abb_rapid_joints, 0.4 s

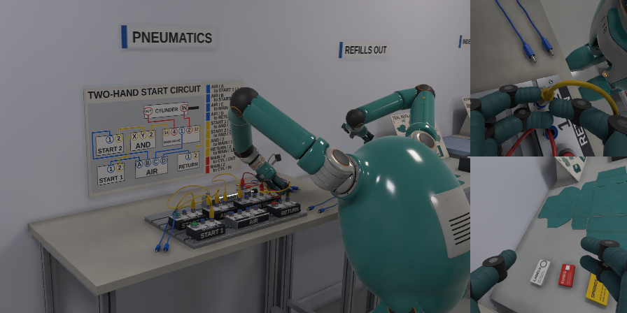R joints 158 87 -121 139 63 -113 -121, 454 -388 1075, 48 -75 -45, -87 -35 -35, 71, tips 0 -45 144, 12 43 145, -12 43 145. L joints 153 61 -145 109 0 58 173, 379 99 927, -46 -54 -71, -88 37 29, 1, tips 0 9 129, 12 -15 132, -12 -2 124. Torso joints 392. Base. Camera -858 1369 1489, 75 -62 -24, -63 -77 2
T_ROB_R: MoveAbsJ [158.5,86.8,-120.8,139.2,63.4,-112.6,-120.7], vmax, fine, tool0;
T_ROB_R: g_MoveTo 70.7;
T_ROB_R: Set_thumb [0.0,-44.7,143.8];
T_ROB_R: Set_index [11.5,43.1,145.5];
T_ROB_R: Set_middle [-11.5,43.1,145.3];
T_ROB_L: MoveAbsJ [153.3,60.6,-145.4,109.3,-0.4,57.6,172.8], vmax, fine, tool0;
T_ROB_L: g_MoveTo 0.6;
T_ROB_L: Set_thumb [0.0,9.0,128.9];
T_ROB_L: Set_index [11.5,-15.0,131.6];
T_ROB_L: Set_middle [-11.5,-2.4,124.0];
Set_torso [391.6];
Set_base [0.0,0.0,0.0];

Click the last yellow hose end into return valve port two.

T_ROB_R: MoveAbsJ [158.5,86.7,-120.8,139.2,63.5,-112.6,-120.8], vmax, fine, tool0;
T_ROB_R: g_MoveTo 70.8;
T_ROB_R: Set_thumb [0.0,-44.5,143.8];
T_ROB_R: Set_index [11.5,42.8,145.7];
T_ROB_R: Set_middle [-11.5,43.6,145.7];
T_ROB_L: MoveAbsJ [153.2,60.8,-145.7,109.8,-0.6,57.1,172.6], vmax, fine, tool0;
T_ROB_L: g_MoveTo 0.0;
T_ROB_L: Set_thumb [0.0,-8.3,115.4];
T_ROB_L: Set_index [11.5,6.3,120.1];
T_ROB_L: Set_middle [-11.5,0.6,123.0];
Set_base [0.0,-0.1,0.0];
